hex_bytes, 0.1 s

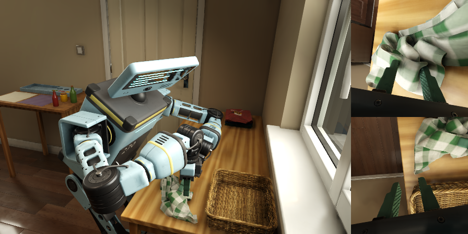R 58 569 747, 0 100 0, 12 0 99, 32. L 49 697 912, -43 74 -52, 24 65 72, 39. Base. Camera 1508, 1 37 93, 100 -3 0

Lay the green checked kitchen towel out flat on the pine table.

8077CB80C80A808730B5D80680480F7507D9837AAF800800800
